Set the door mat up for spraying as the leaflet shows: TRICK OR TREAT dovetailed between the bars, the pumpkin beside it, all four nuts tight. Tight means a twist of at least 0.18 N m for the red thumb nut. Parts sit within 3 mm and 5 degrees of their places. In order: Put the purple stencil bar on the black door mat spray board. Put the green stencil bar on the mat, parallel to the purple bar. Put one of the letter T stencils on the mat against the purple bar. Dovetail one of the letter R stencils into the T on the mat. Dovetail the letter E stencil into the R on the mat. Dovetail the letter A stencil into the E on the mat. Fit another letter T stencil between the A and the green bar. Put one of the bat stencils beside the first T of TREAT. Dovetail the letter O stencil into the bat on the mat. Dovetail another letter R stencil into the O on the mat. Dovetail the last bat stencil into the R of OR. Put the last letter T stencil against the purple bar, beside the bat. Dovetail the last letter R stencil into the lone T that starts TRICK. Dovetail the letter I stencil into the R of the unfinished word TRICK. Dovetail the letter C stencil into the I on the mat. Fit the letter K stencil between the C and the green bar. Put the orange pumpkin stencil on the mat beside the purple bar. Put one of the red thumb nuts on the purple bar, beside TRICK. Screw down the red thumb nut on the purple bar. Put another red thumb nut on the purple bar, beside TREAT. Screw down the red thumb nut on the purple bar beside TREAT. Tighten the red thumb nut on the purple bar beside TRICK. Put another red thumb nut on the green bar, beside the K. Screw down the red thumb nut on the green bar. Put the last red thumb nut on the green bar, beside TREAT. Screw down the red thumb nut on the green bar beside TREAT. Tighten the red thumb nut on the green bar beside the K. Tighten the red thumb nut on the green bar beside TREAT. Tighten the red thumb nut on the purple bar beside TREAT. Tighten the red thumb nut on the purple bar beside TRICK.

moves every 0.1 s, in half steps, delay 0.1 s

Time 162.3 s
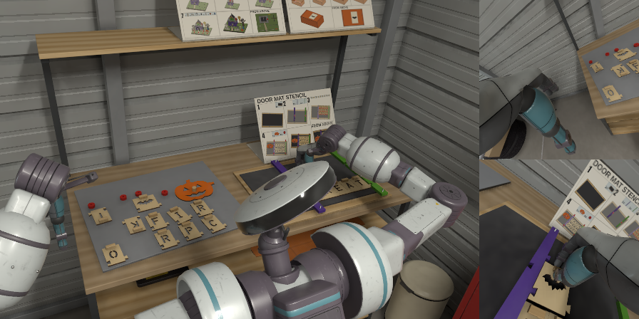C532 R580740620500600501458499591006t521547653i529573654m506574654e675701520 L389677447500600500566500425119t521514652i530370654m506370654e379700347

R500512500
R500510500
R498506501
R497504499
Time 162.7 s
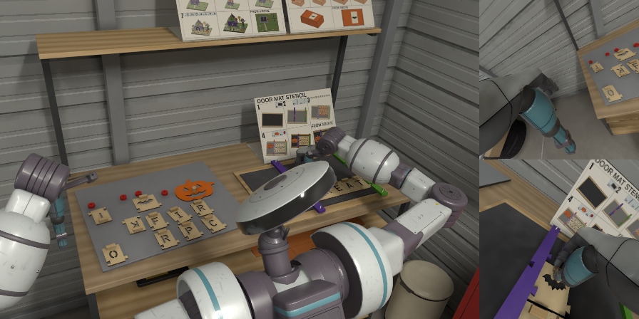C532 R580743620500600501458499591006t521547653i529573654m506574654e675701520 L389677447500600500566500425119t521514652i530370654m506370654e379700347

R499504498
R502504499
hold
R500500500
hold
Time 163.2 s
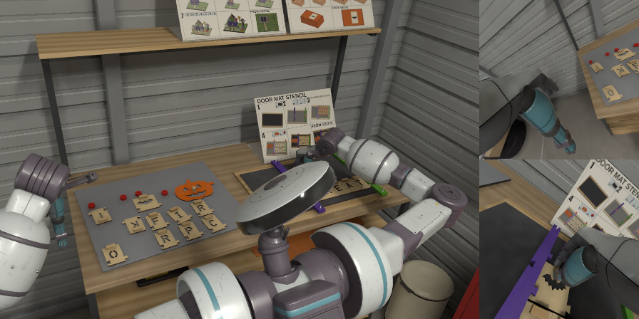C532 R580743620500600501458500591006t521547653i529573654m506574654e675701520 L389677447500600500566500425119t521514652i530370654m506370654e379700347

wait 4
Rt502522492i500486495m500492497
Rt501510497i500494498m500496499
Rt500499500i500501500m501500500
Rm500501500
hold
Rt500500499i500501500m500501500
Rt500499500i500502500m500502500
Rt500496500i500505500m500505500
